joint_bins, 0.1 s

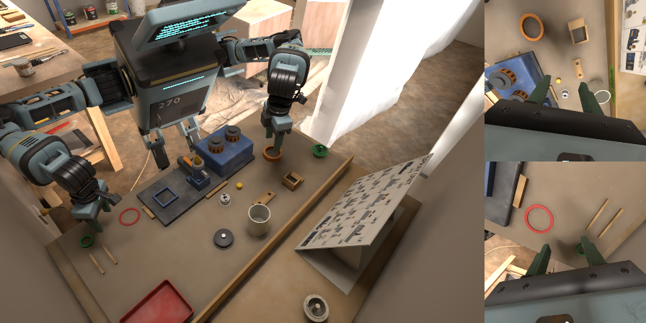R joints 145 75 -116 106 -83 88 156, 456 -437 90, 1 0 -100, 81 -58 0, 59. L joints 143 17 -101 69 114 -95 123, 578 98 235, 1 0 -100, 95 -31 1, 54. Torso joints 394. Base. Camera 1027 -373 835, -53 42 -74, 57 82 5

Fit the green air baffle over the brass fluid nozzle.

125 131 128 122 126 127 132 136 128 128 128 128 128 128 128 126 128 128 128 128
